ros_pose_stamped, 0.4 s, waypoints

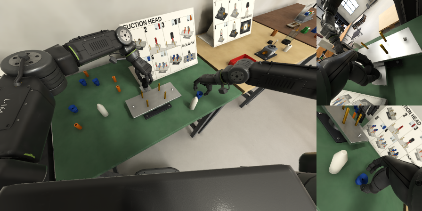R 495 -245 51, 0 0 -100, 74 68 0, 41, tips 13 12 104, 20 66 106, 5 67 105, -8 34 55, -18 33 50. L 539 36 89, -1 0 -100, 56 83 -1, 21, tips 12 -23 104, 21 -55 105, 6 -58 105, -9 -36 47, -18 -35 43. Base. Camera 122 -5 510, 54 -4 -84, -7 -100 0
right_pose: {position: {x: 0.4948, y: -0.2449, z: 0.0506}, orientation: {x: 0.401, y: 0.916, z: 0.001, w: 0.001}}
right_gripper: {position: 0.0413}
right_thumb: {thumb_x: 0.0127, thumb_y: 0.0124, thumb_z: 0.1044}
right_index: {index_x: 0.0197, index_y: 0.0660, index_z: 0.1056}
right_middle: {middle_x: 0.0052, middle_y: 0.0665, middle_z: 0.1053}
right_ring: {ring_x: -0.0085, ring_y: 0.0337, ring_z: 0.0555}
right_little: {little_x: -0.0183, little_y: 0.0330, little_z: 0.0501}
left_pose: {position: {x: 0.5386, y: 0.0364, z: 0.0892}, orientation: {x: -0.291, y: -0.957, z: 0.002, w: 0.004}}
left_gripper: {position: 0.0205}
left_thumb: {thumb_x: 0.0119, thumb_y: -0.0232, thumb_z: 0.1038}
left_index: {index_x: 0.0206, index_y: -0.0547, index_z: 0.1048}
left_middle: {middle_x: 0.0063, middle_y: -0.0579, middle_z: 0.1053}
left_ring: {ring_x: -0.0088, ring_y: -0.0357, ring_z: 0.0470}
left_little: {little_x: -0.0181, little_y: -0.0347, little_z: 0.0432}
base: {forward: 0.0000, left: 0.0000, turn_left: 0.000}

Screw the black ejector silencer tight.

right_pose: {position: {x: 0.4955, y: -0.2457, z: 0.0501}, orientation: {x: 0.400, y: 0.916, z: 0.001, w: 0.002}}
right_gripper: {position: 0.0415}
right_thumb: {thumb_x: 0.0128, thumb_y: 0.0122, thumb_z: 0.1044}
right_index: {index_x: 0.0197, index_y: 0.0662, index_z: 0.1056}
right_middle: {middle_x: 0.0052, middle_y: 0.0666, middle_z: 0.1053}
right_ring: {ring_x: -0.0085, ring_y: 0.0334, ring_z: 0.0557}
right_little: {little_x: -0.0178, little_y: 0.0329, little_z: 0.0494}
left_pose: {position: {x: 0.5431, y: 0.0349, z: 0.0897}, orientation: {x: -0.098, y: -0.995, z: -0.004, w: -0.001}}
left_gripper: {position: 0.0243}
left_thumb: {thumb_x: 0.0127, thumb_y: -0.0217, thumb_z: 0.1039}
left_index: {index_x: 0.0207, index_y: -0.0562, index_z: 0.1049}
left_middle: {middle_x: 0.0064, middle_y: -0.0593, middle_z: 0.1054}
left_ring: {ring_x: -0.0080, ring_y: -0.0351, ring_z: 0.0475}
left_little: {little_x: -0.0176, little_y: -0.0339, little_z: 0.0438}
base: {forward: 0.0001, left: 0.0001, turn_left: 0.000}
